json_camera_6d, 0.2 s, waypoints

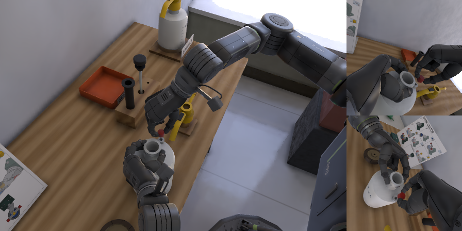R -33 43 745, -7 63 78, -91 29 -31, 6, tips 16 33 124, 16 61 125, 7 45 63, -10 43 56, -22 42 51. L -56 90 724, 33 -37 87, 92 34 -21, 37, tips 15 -21 124, 23 -72 125, 6 -74 125, -10 -43 56, -22 -42 51. Base. Camera 821, 6 -63 -78
{"right": {"position": [-0.033, 0.043, 0.745], "rotation": [0.419, 0.724, -0.548, -0.905, 0.287, -0.313], "gripper": 0.006, "thumb": [0.016, 0.033, 0.124], "index": [0.016, 0.061, 0.125], "middle": [0.007, 0.045, 0.063], "ring": [-0.010, 0.043, 0.056], "little": [-0.022, 0.042, 0.051]}, "left": {"position": [-0.056, 0.090, 0.724], "rotation": [0.221, -0.864, -0.453, 0.916, 0.343, -0.206], "gripper": 0.037, "thumb": [0.015, -0.021, 0.124], "index": [0.023, -0.072, 0.125], "middle": [0.006, -0.074, 0.125], "ring": [-0.010, -0.043, 0.056], "little": [-0.022, -0.042, 0.051]}, "base": [0.000, 0.000, 0.000]}

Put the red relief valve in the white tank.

{"right": {"position": [-0.033, 0.046, 0.747], "rotation": [0.409, 0.726, -0.552, -0.910, 0.280, -0.306], "gripper": 0.000, "thumb": [0.016, 0.043, 0.121], "index": [0.018, 0.051, 0.122], "middle": [0.007, 0.045, 0.063], "ring": [-0.011, 0.042, 0.056], "little": [-0.021, 0.041, 0.051]}, "left": {"position": [-0.056, 0.090, 0.724], "rotation": [0.221, -0.864, -0.453, 0.916, 0.343, -0.207], "gripper": 0.023, "thumb": [0.018, -0.056, 0.112], "index": [0.021, -0.054, 0.120], "middle": [0.005, -0.055, 0.118], "ring": [-0.010, -0.043, 0.056], "little": [-0.021, -0.041, 0.052]}, "base": [0.000, 0.000, 0.000]}
